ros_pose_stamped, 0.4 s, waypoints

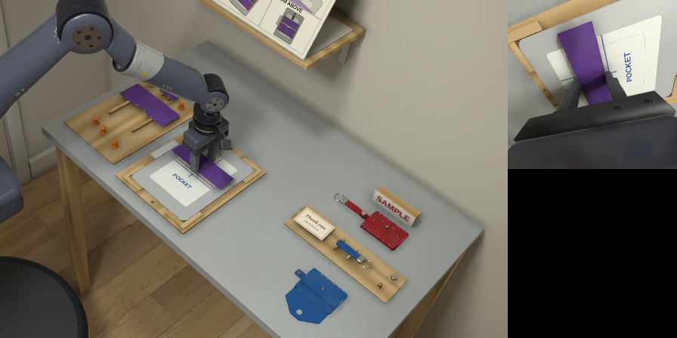R 543 -276 27, 0 0 -100, -100 -1 0, 49. Base. Camera -298 -1020 1212, 56 40 -73, 67 -73 13
pose: {position: {x: 0.5431, y: -0.2758, z: 0.0272}, orientation: {x: -0.709, y: 0.705, z: 0.002, w: 0.001}}
gripper: {position: 0.0488}
base: {forward: 0.0000, left: 0.0000, turn_left: 0.000}

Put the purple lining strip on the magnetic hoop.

pose: {position: {x: 0.5436, y: -0.2763, z: 0.0199}, orientation: {x: -0.709, y: 0.705, z: 0.002, w: 0.001}}
gripper: {position: 0.0388}
base: {forward: 0.0000, left: -0.0003, turn_left: 0.000}
